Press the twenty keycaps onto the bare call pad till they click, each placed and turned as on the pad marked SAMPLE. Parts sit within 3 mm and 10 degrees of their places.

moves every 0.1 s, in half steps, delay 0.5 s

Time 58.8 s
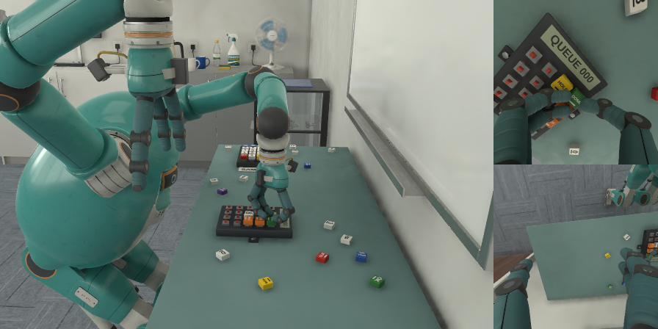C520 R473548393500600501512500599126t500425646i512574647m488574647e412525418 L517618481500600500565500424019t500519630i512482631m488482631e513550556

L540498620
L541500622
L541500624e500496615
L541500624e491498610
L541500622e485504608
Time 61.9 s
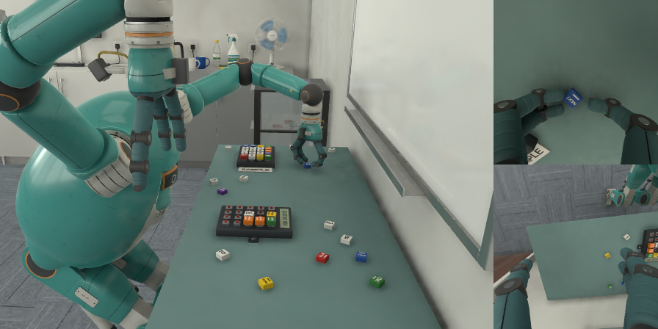C520 R473548393500600500512500599126t500425646i512574647m488574647e412525418 L555625592500600500563500422028t500524630i512478631m488479631e502555645

Lt500499500i500502500m500505500
Lt500496498i500504498m500504498
Lt500491494i500507495m500507495
L500500500t500491495
L500492500t500494497i500506497m500505497
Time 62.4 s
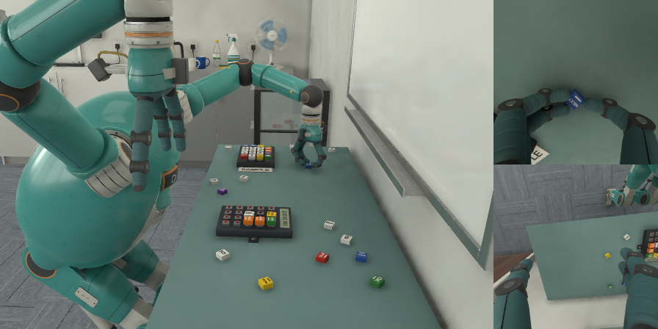C520 R473548393500600500512500599126t500425646i512574647m488574647e412525418 L555625592500600500563500422018t500520630i512485631m488485632e502555644

L499478496500504500500t500495497i500505497m500505497
L495454485500516500500i500504498m500504498
L487438468500534502500t500496498
L477444443500556502500m500503498
L470464420500574500500e521478465
L466482409500584500500
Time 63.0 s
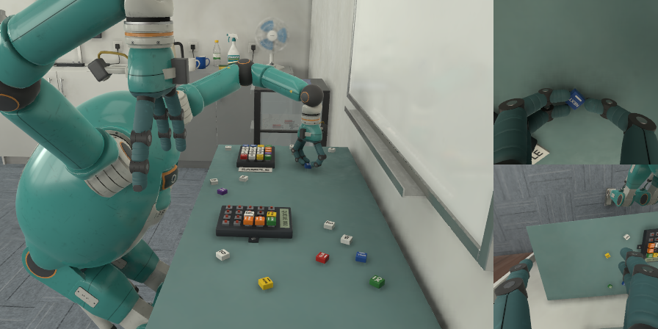C520 R473548393500600500512500599126t500425646i512574647m488574647e412525418 L555625592500600500563500422018t500520630i512485631m488485631e502555645

L463494406500586500500
L463500404500586500500
L465502403500588500500e536496439
L465500403500588500500e535496433
L465500403500586500500e532496430
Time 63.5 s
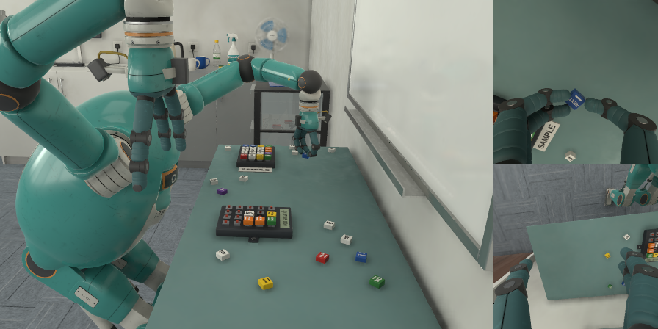C520 R473548393500600500512500599126t500425646i512574647m488574647e412525418 L550612580500600500527500404018t500520630i512485631m488485631e504551640

L465500403500586500500
L463498404500588500500
L463500404500586502500
L465502403498586502500e520506412
L465500403498586500500
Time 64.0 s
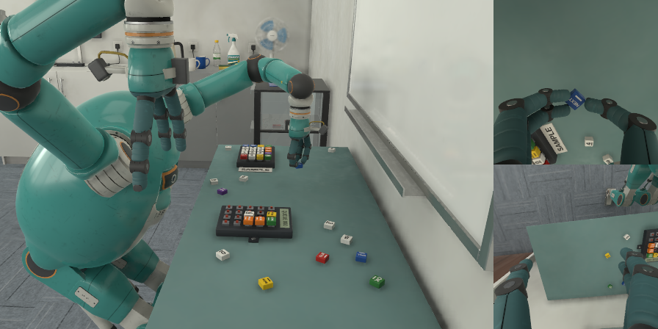C520 R473548393500600500512500599126t500425646i512574647m488574647e412525418 L540611554500600500447500415018t500520630i512485631m488485631e514549624

L463498404500586500500
L463500404500588500500
L465502405500586500500
L467506415498580500500e493508420
L472510428498572500500
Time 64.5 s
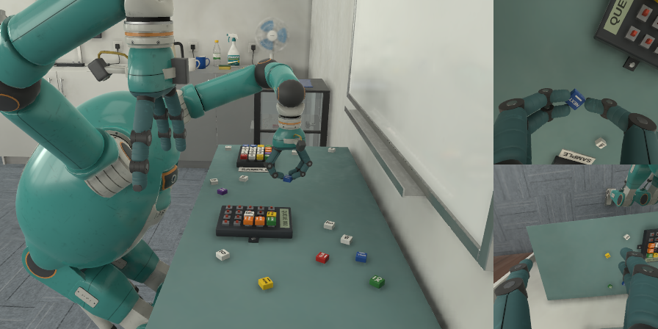C520 R473548393500600500512500599126t500425646i512574647m488574647e413525418 L529611525500600500401500489018t500520630i512485631m488485631e522551597

L482510455500550500500
L491508477500526500500
L498504492
hold
hold
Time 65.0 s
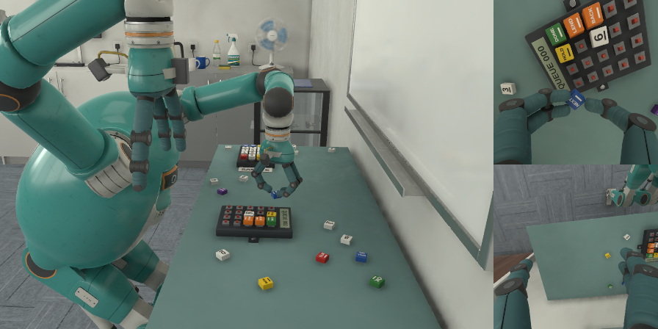C520 R473548393500600500512500599126t500425646i512574647m488574647e412525418 L520612502500600500418500557018t500520630i512485631m488485631e521553577

hold
hold
L500514500500504500500
L500526500500506500500
L500524500500504500500
L500514500
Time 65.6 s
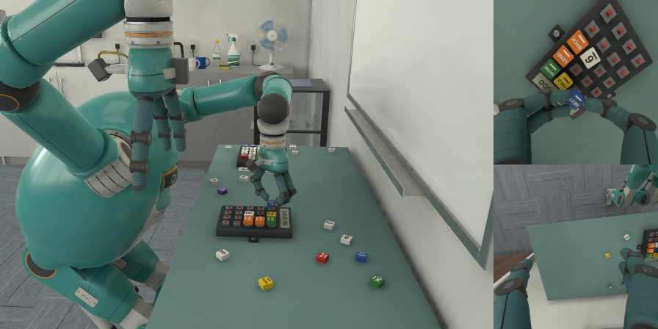C520 R473548393500600500512500599126t500425646i512574647m488574647e412525418 L517613495500600500434500576018t500520630i512485631m488485631e520555570

hold
L500502500
hold
hold
Lt500498499i500502499m500501499
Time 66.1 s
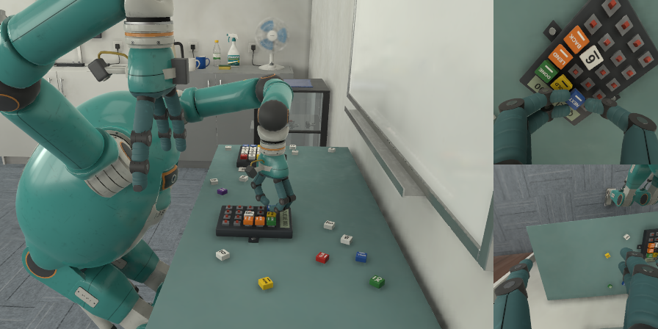C520 R473548393500600500512500599126t500425646i512574647m488574647e412525418 L517618495500600500437500577018t500520630i512485631m488485631e521557570

Lt500499500i500501500m500500501
L500498500t500502500i500498500m500498500
L502494498
L502494498t500501500m500498500
L500496498t500498500i500498500m500498500
hold
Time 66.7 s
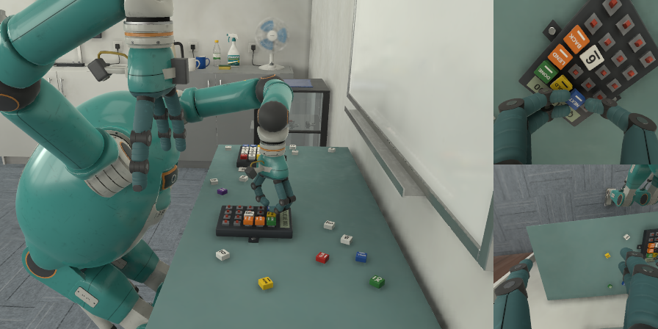C520 R473548393500600500512500599126t500425646i512574647m488574647e412525418 L517618495500600500437500577018t500520630i512485630m488486630e521558570

hold
Lt500499500
Lt500494500i500505500m500505500
hold
Lm500505500
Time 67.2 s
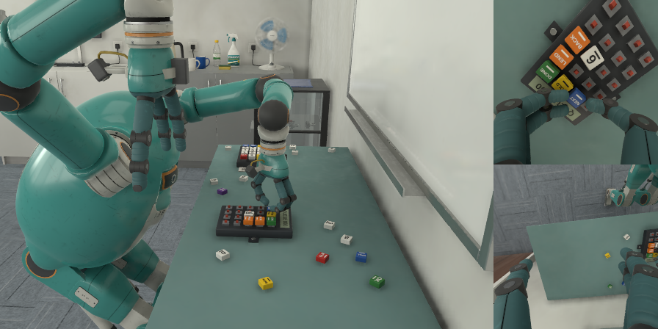C520 R473548393500600500512500599126t500425646i512574647m488574647e412525418 L518617495500600500437500577021t500521630i512483630m488483631e521557570

Lt500497500i500504500m500504500
Lt500500499i500501500m500501499
Lt500496497i500504498m500504498
Lt500500499i500501499m500501499
Lt500497498i500503499m500504499
Lt500500501i500500501m500500501
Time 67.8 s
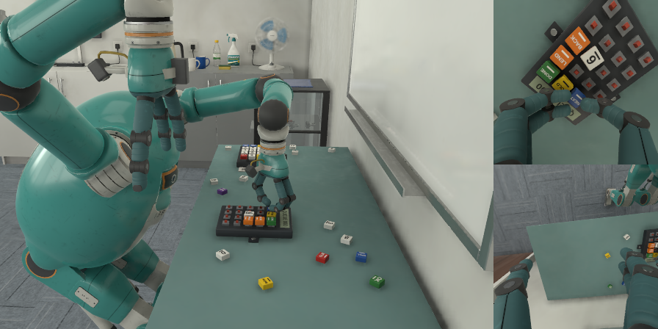C520 R473548393500600500512500599126t500425646i512574647m488574647e412525418 L518617495500600500437500577010t500514630i512487630m488488631e521557570

Lt500497499i500502499m500502499
L502504500t500500502i500499501m500498501
L502510500
L500518500
L498522500t500501501
L500526500
Lt500502502i500499502m500498502
Li500498502
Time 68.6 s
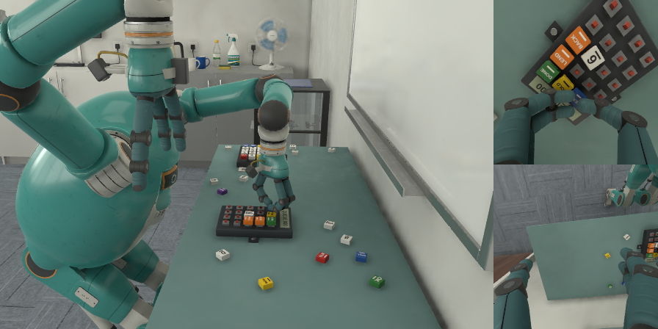C520 R473548393500600500512500599126t500425646i512574647m488574647e412525418 L518618495500600500437500577003t500511629i512490630m488490630e521558570

Lt500500501i500499501m500500501
Lt500498500i500501501m500501500
L498514502t500499501i500499502m500499501
L498498502t500507502i500492502m500492502
L499488506t500515503i500486503m500486502
L503484514500496500500t500517503i500484502m500483501
L508484537500486500500t500512502m500488501
L515484570500474500500i500494500
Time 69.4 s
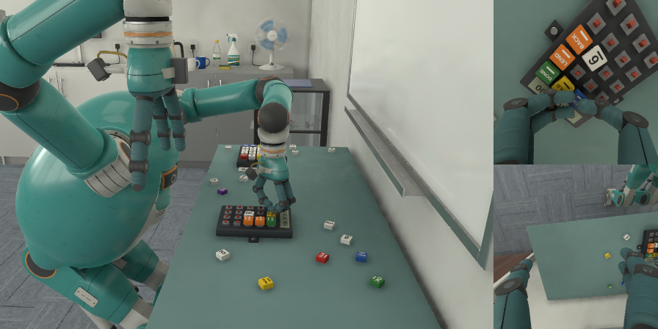C520 R473548393500600500512500599126t500425646i512574647m488574647e412525418 L518618494500600499437501577002t500510626i512491628m488491628e521558570

L523488604500466500500e510486604
L527494625500462500500e503484626
L527498635500460500500t500500499
L528500639500458502500
L530500639500458502500
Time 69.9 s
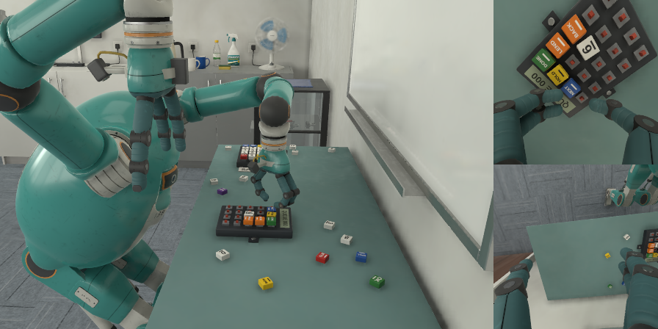C520 R473548393500600501512499599126t500425646i512574647m488574647e412525418 L519615500500600500431500573036t500527630i512475631m488474631e522557574

L530500637502458502500e459500623
L530500637502458500500e448498618
L530500637502458500500e440500609
L528500637502460502500e434504600
L528502639500458502500e428508591
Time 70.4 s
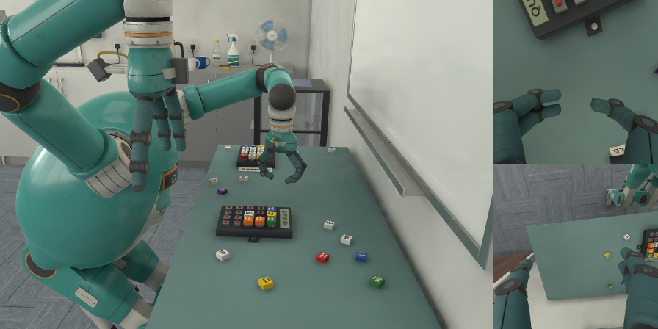C520 R473548393500600501512499599126t500425646i512574647m488574647e412525418 L527614535500600499409500542038t500529629i512473631m488473631e521555607

L530502637500458500500e424506582
L530500637502458500500e425504570
L530500637502458500500e430504556
L530502637500460500500
L526514629500462500500
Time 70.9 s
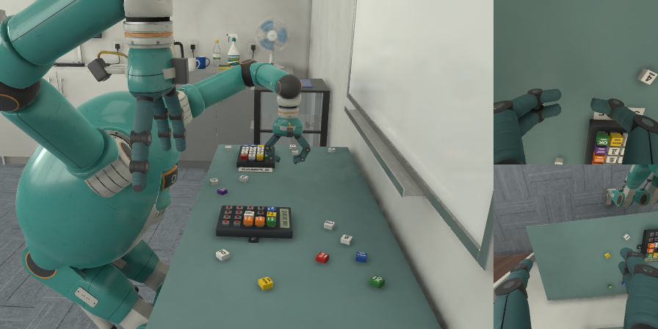C520 R473548393500600501512499599126t500425646i512574647m488574647e412525418 L535614573500600500400500504038t500529629i512473631m488473631e506555639

L522530612502464500500
L518536584502470500500
L511528549502482500500
L507516521502492500500
L501506506
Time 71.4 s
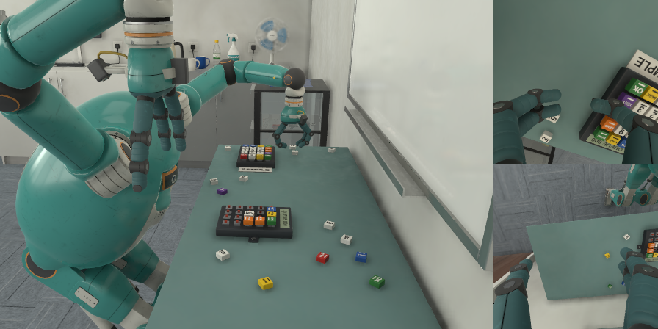C520 R473548393500600501512499599126t500425646i512574647m488574647e413525418 L544615614500600499407500462038t500529629i512473631m488473631e484558659

L500502500
hold
hold
hold
L502508500500496500500t500495500i500505500m500505500
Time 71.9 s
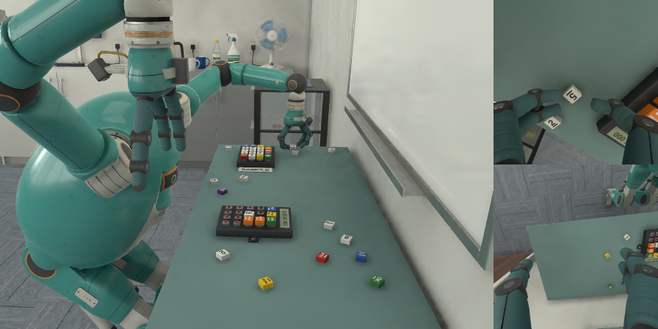C520 R473548393500600501512500599126t500425646i512574647m488574647e413525418 L547621627500600500414500448038t500529629i512473631m488473631e480559662

L504516499500492500500
L502518500i500505500m500505500
L500516500t500497500i500505500m500505500
Li500505500m500505500
Lt500498500i500505500m500505500
Lt500497500i500505500m500505500
Lt500496500i500505500m500505500
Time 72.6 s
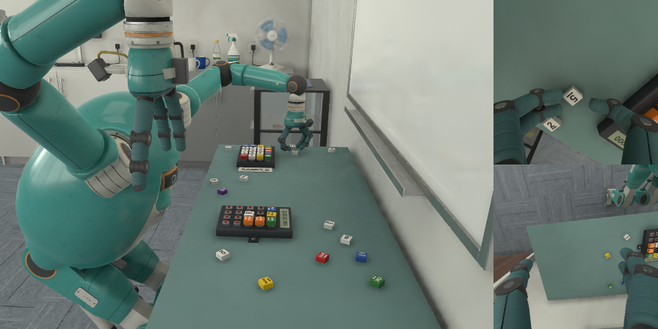C520 R473548393500600500512500599126t500425646i512574647m488574647e413525418 L547624626500600500416500445030t500524629i512477631m488477631e481559661

Lt500496500i500505500m500505500
Lt500501500i500501500m500501500
L500502500t500496497i500504497m500504497
Lt500491494i500507495m500508495
Lt500487493i500510494m500510494
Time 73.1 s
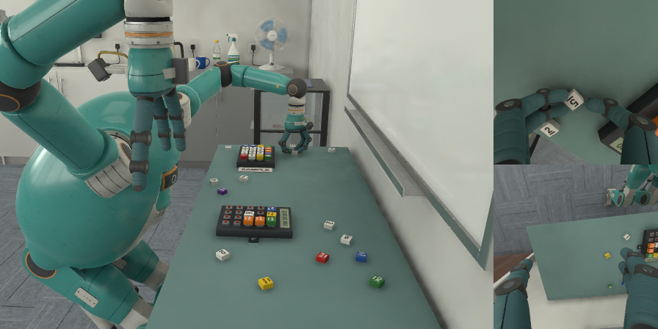C520 R473548393500600500512500599126t500425646i512574647m488574647e413525418 L547625627500600500416500445020t500521630i512484631m488484631e481560661

hold
L500496500t500489495i500509496m500510495
L500486500500498500500t500491496i500508497m500509496
L497466488500490500500t500492496i500507497m500508496
L491444469500474500500m500507497
